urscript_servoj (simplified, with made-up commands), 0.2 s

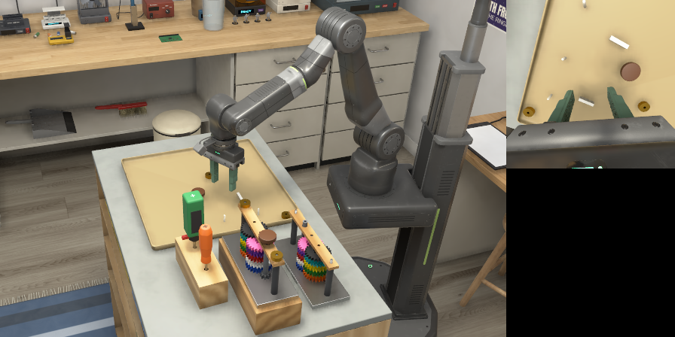R joints -26 36 77 1 67 -18, 534 176 89, 0 0 -100, 70 -71 -1, 54. Torso joints 393. Base. Camera 657 1629 1084, -12 -83 -55, -99 12 3
servoj([-0.4598, 0.6361, 1.3489, 0.0167, 1.1769, -0.3228])
rq_move(129)
set_torso([0.393])
set_base([0.000, 0.000, 0.0000])

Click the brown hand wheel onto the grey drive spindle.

servoj([-0.3792, 0.7043, 1.2875, 0.0146, 1.1699, -0.2574])
set_base([0.000, 0.000, -0.0001])
